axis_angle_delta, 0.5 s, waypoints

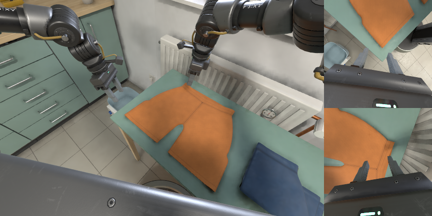R 625 -23 122, 4 10 -99, 99 -12 3, 54. L 475 277 113, -8 -33 -94, -99 -3 10, 54. Base. Camera 122 14 562, 57 11 -81, 19 -98 0

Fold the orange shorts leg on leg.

right position: 2.4 1.0 -3.5; rotation: 0.06 0.00 -1.00 18.4; gripper: 4.7
left position: -0.6 -2.2 -3.0; rotation: -0.24 -0.11 -0.97 16.6; gripper: 4.7
base: 0.0 0.0 0.0
